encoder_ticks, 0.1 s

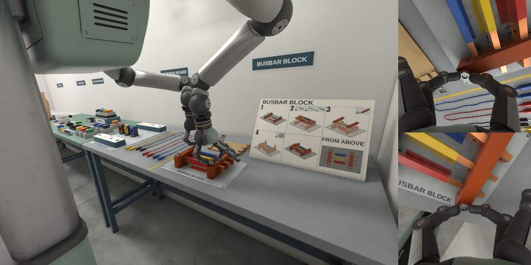R joints 81 12 -125 105 -62 -22 -119, 384 -85 67, 7 -10 -99, 51 -85 12, 12, tips 0 -16 129, 23 101 130, 0 14 130, -23 102 129. L joints 54 24 -77 81 -74 -34 106, 523 95 67, 10 -5 -99, -85 51 -11, 14, tips 0 17 129, 23 -102 129, 0 -14 131, -23 -102 129. Torso joints 893. Base. Camera -135 -450 387, 75 60 -29, 61 -79 -7
2964,2187,624,3240,1342,1799,693,12,0,-16,129,23,101,130,0,14,130,-23,102,129,2666,2323,1168,2969,1211,1664,3250,14,0,17,129,23,-102,129,0,-14,131,-23,-102,129,893,0,0,2048

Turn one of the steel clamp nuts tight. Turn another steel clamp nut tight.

2933,2199,673,3210,1293,1822,926,0,0,-8,123,23,95,135,0,-3,121,-23,96,134,2698,2331,1122,2962,1240,1729,2987,0,0,10,124,23,-95,135,0,2,121,-23,-96,134,892,0,0,2048
